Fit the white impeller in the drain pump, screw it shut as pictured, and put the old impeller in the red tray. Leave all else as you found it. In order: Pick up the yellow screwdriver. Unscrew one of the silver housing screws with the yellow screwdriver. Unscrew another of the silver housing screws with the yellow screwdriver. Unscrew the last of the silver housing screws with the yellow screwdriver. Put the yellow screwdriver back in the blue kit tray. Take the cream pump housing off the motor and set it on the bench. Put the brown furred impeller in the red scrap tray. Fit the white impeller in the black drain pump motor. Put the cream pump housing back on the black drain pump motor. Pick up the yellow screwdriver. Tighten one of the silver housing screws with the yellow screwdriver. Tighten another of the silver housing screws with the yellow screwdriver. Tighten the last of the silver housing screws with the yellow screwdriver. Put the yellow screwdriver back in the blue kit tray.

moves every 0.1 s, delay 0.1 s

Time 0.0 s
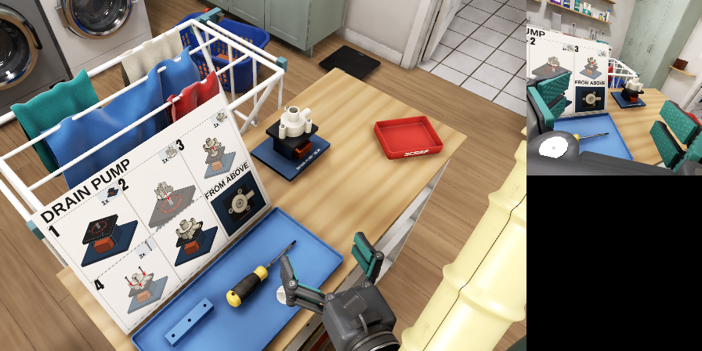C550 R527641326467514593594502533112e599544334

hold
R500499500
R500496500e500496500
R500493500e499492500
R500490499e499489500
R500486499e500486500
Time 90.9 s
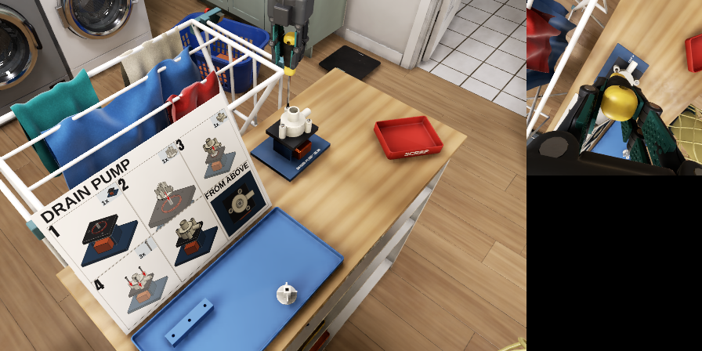C550 R517629441500600501591500459031e617505425

R505504499500461500500
R507504499500453500500
R508504499499447500500
R507504501499446499500e516518514
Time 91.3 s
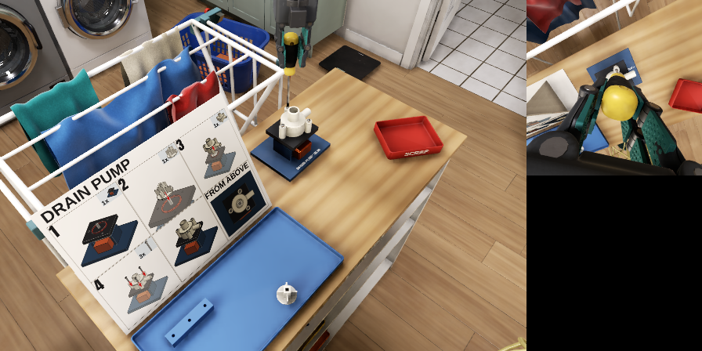C550 R520629440500600501598500519031e622510430

R507504502499447499500
R507504503499448499500e518525517
R506504505499448499500
R505504507498448499500
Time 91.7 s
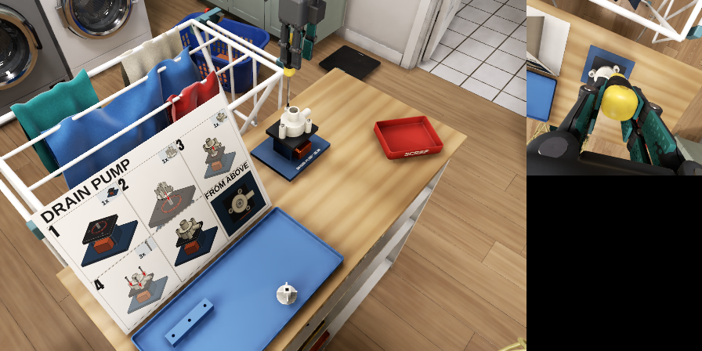C550 R522629441499600501554499584031e630517436

R504504507499449499500
R503505506500450499500
R501505506501449498500
R499504507501450498500
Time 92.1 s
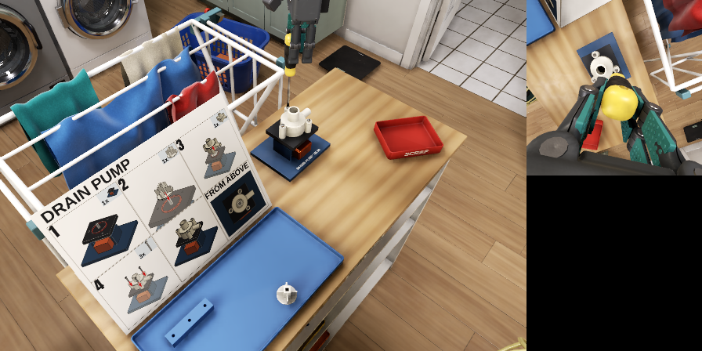C550 R523629444498600500480500598031e635525440

R498505507500450498500
R498505507500450498500
R497504505501450499500
R495504504501450499500
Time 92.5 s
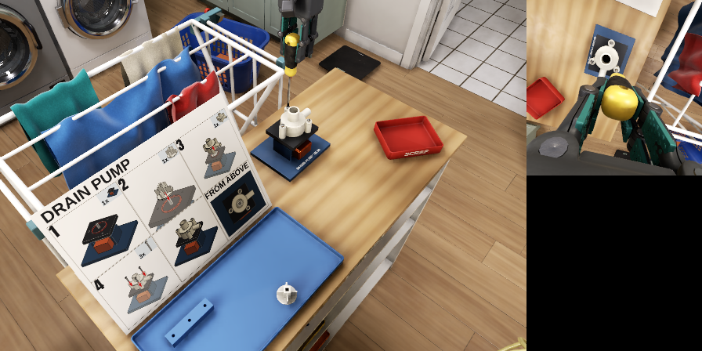C550 R522629447499600499418500557031e636530442

R494504503502449499500
R494504502502449499500
R494504502501450499500
R493503500501450499500
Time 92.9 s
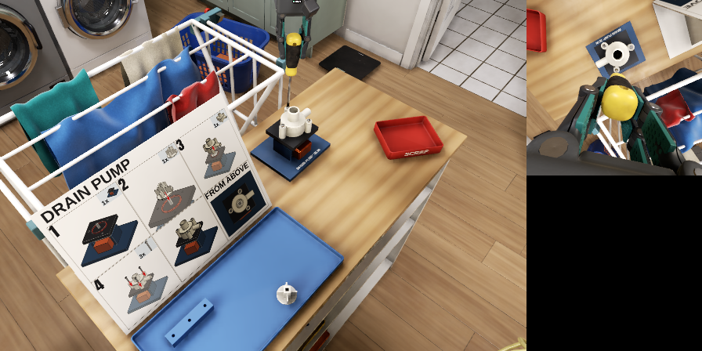C550 R519629448500600499401500484031e635535443

R493500499502449500500
R496497498502465500500
R499494500
R503493501501515500500
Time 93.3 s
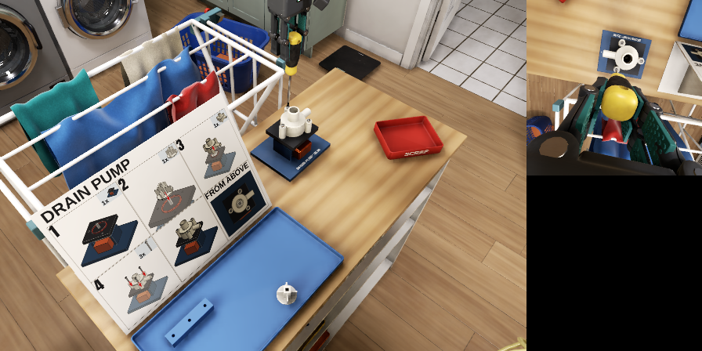C550 R517628448500600499426499432031e633538443

R507495502501538500500
R509498501500548500500
R511499500500550500500
R512498500500549500500
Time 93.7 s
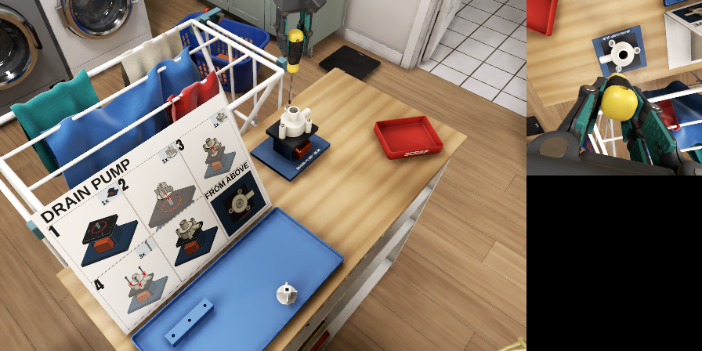C550 R520627449500600500402500483031e635535443

R513498498500549500500
R514499496500549500500
R513499494500549500500
R513499492499549500500
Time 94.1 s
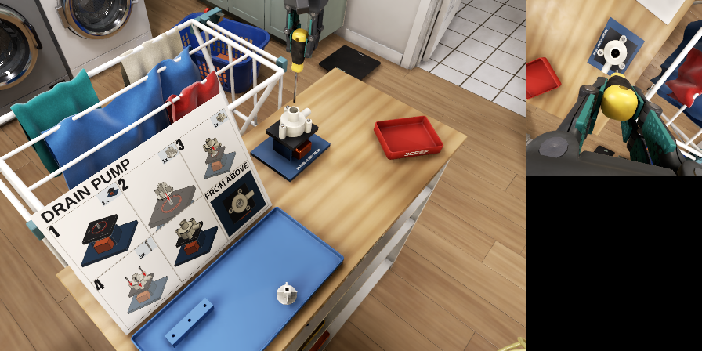C550 R526627448500600500416500555031e639530443

R512499490500548500500
R511500489500548500500
R509499488500547500500
R507499487500547500500
